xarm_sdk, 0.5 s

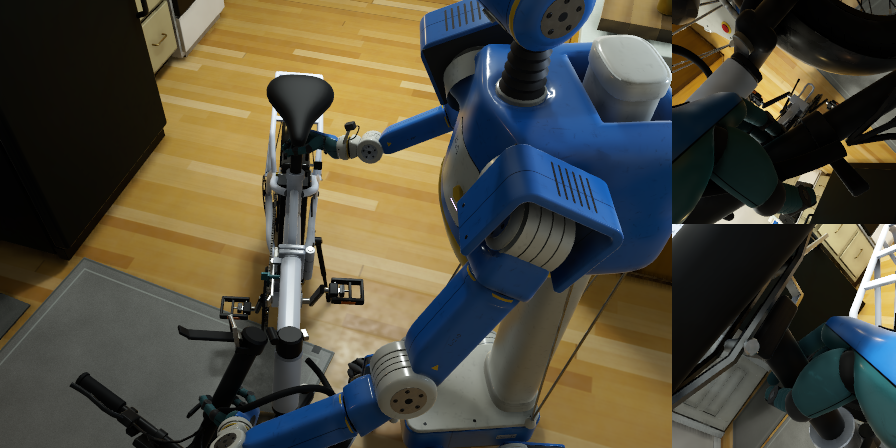R 447 -471 784, 92 40 -5, 38 -90 -20, 0, tips 16 39 122, 22 54 125, 4 47 119. L 597 185 707, 63 -73 -26, 71 41 58, 51, tips 16 -12 124, 22 -79 128, 3 -78 127. Base. Camera 387 808 1905, -3 -67 -74, -100 6 -1
right.set_servo_cartesian([447.0, -471.0, 784.0, -104.2, -78.2, -52.5])
right.set_gripper_position(0)
right.move_thumb(16.5, 38.6, 122.5)
right.move_index(22.2, 54.3, 124.6)
right.move_middle(3.6, 46.6, 119.5)
left.set_servo_cartesian([597.4, 185.4, 706.5, 113.9, 50.8, 59.7])
left.set_gripper_position(455)
left.move_thumb(16.0, -11.9, 124.0)
left.move_index(21.9, -78.5, 127.7)
left.move_middle(2.8, -78.0, 127.2)
base.move(0.0, 0.0, 0.0)

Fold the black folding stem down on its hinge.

right.set_servo_cartesian([445.1, -471.1, 783.0, -104.3, -78.3, -52.4])
right.set_gripper_position(487)
right.move_thumb(14.7, 11.4, 124.1)
right.move_index(21.5, 82.9, 124.7)
right.move_middle(4.3, 81.5, 124.6)
left.set_servo_cartesian([593.5, 186.5, 702.2, 112.2, 51.2, 59.8])
left.set_gripper_position(672)
left.move_thumb(14.0, 1.1, 123.9)
left.move_index(21.5, -89.6, 125.8)
left.move_middle(4.3, -89.2, 125.2)
base.move(-0.1, -0.1, 0.0)
